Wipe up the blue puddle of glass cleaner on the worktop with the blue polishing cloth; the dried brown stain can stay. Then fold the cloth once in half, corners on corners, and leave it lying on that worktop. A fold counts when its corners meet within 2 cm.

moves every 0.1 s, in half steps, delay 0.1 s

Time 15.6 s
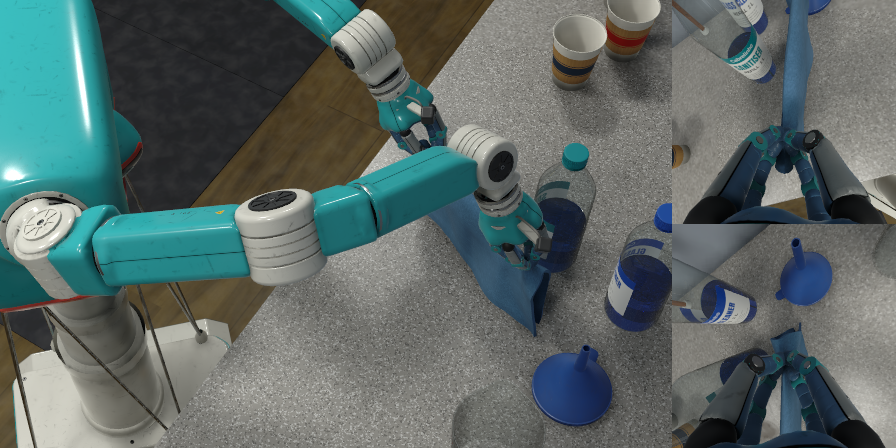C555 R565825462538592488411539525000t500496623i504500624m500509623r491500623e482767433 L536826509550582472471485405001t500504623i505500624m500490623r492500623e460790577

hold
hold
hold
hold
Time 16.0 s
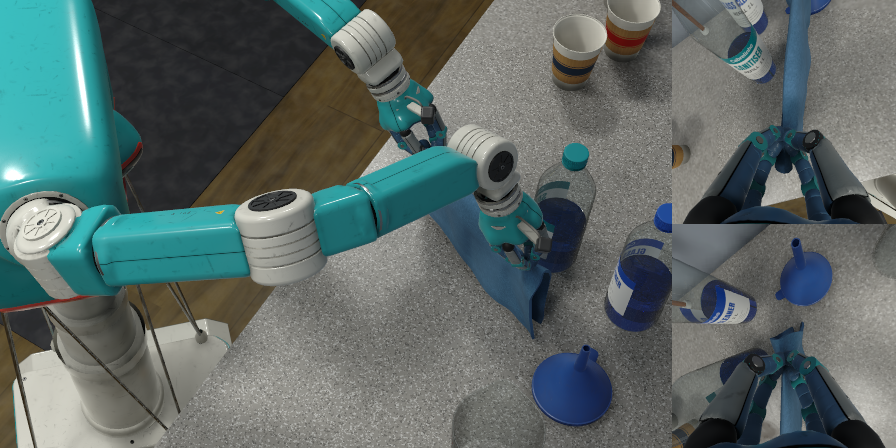C555 R565825462538592488411539525000t500496623i504500624m500509623r491500623e482767433 L536826509550582472471485405001t500504623i505500624m500490623r492500623e460790577

hold
hold
hold
hold
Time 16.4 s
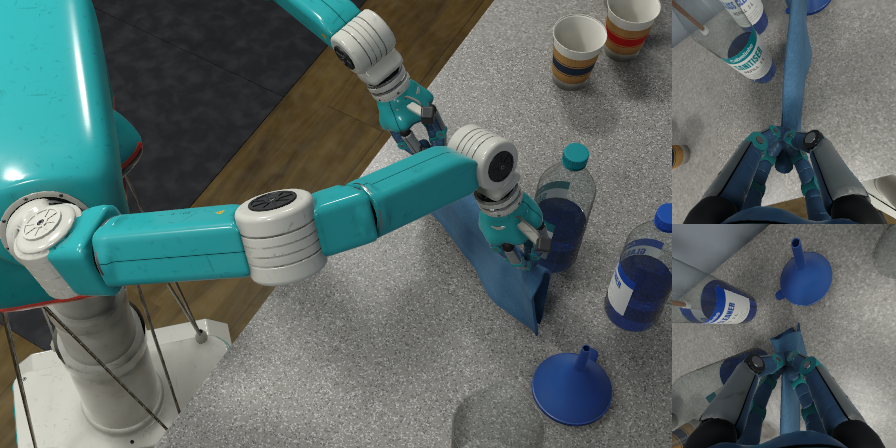C555 R565825462537592488411539525000t500496623i504500624m500509623r491500623e482767433 L536826509550582472471485405001t500504623i505500624m500490623r492500623e460790577

hold
hold
hold
hold
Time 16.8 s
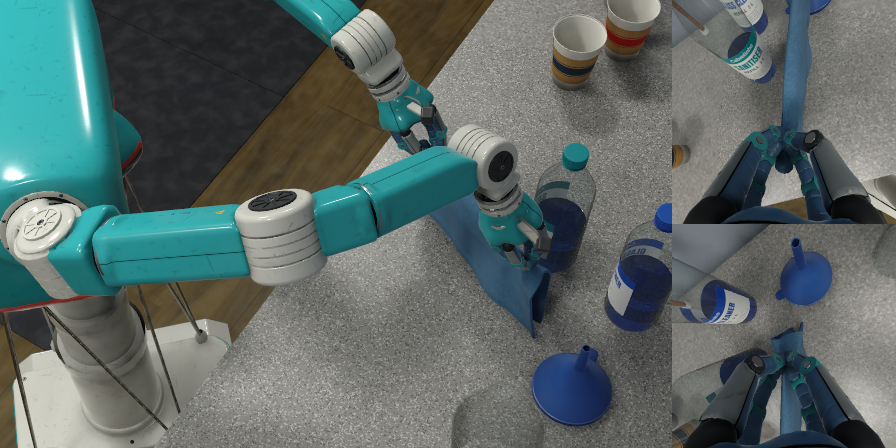C555 R565825462537592488411539525000t500496623i504500624m500509623r491500623e482767433 L536826509550582472471485405001t500504623i505500624m500490623r492500623e460790577

hold
hold
hold
hold
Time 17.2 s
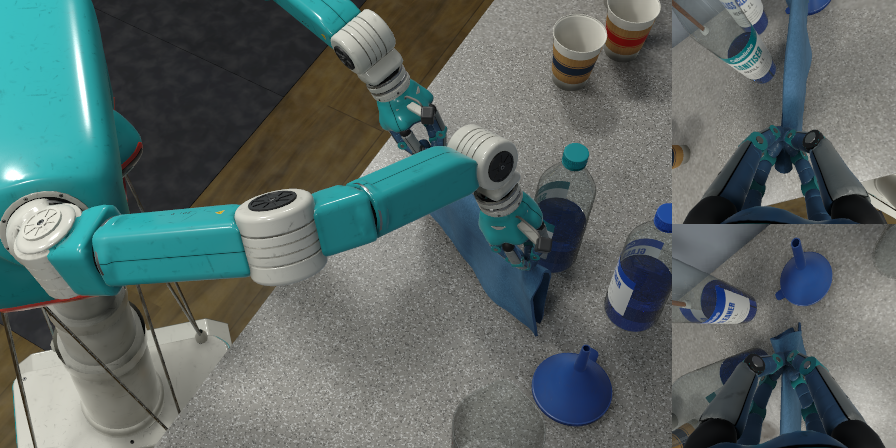C555 R565825462537592488411539525000t500496623i504500624m500509623r491500623e482767433 L536826509550582472471485405001t500504623i505500624m500490623r492500623e460790577

hold
hold
hold
hold
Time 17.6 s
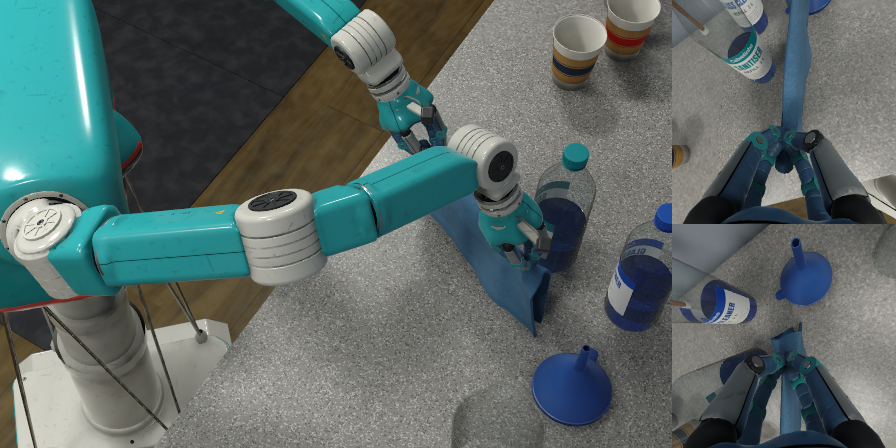C555 R565825462537592488411539525000t500496623i504500624m500509623r491500623e482767433 L536826509550582472471485405001t500504623i505500624m500490623r492500623e460790577

hold
hold
hold
hold
